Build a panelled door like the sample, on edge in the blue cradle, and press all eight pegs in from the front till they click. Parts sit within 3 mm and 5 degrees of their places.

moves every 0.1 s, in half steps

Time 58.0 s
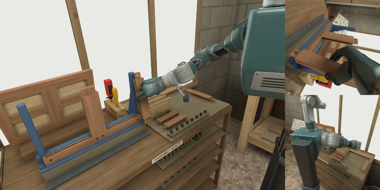C525 R494587428447551567421497439037t516520625i524573626m508571625r490543556l478542551e585560480

R459460491533500525500
R468470494525500520500
R480480497517500513500
hold
hold
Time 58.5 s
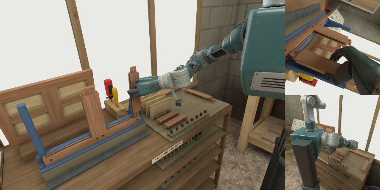C525 R488580428442533574421498439037t516520625i524573626m508571625r490543556l478542551e579562476

hold
hold
hold
R501500498
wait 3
R501502498502500501500
R498504499506500502500
R496508500509500504500
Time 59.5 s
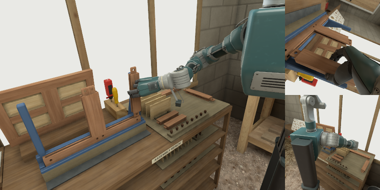C525 R487581428441532575421498439037t516520625i524573626m508571625r490543556l478542551e579563476

R494508500509500504500
R496506500
R496504500
R496504500e499492504
R496504500
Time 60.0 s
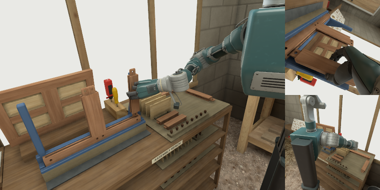C525 R486583429441528576421500439037t516520625i524573626m508571625r490543556l478542551e579563475

R496504499
R496504499
R497504501498500499500
R499504504496500499500
R505504504
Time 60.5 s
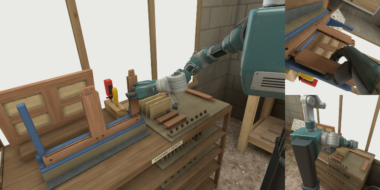C525 R485584430441529575421499439037t516520625i524573626m508571625r490543556l478542551e579562476

R509502504499500497500
R509502504
R504504501
R501508498
R499510497498500499500
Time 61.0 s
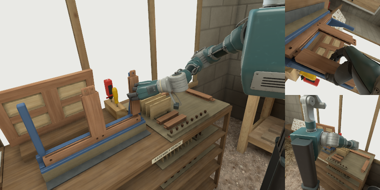C525 R486586431442531575421500439037t517520625i524573626m508571625r490543556l478542551e581562476

R500508496
hold
hold
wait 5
R499500497
R499504497
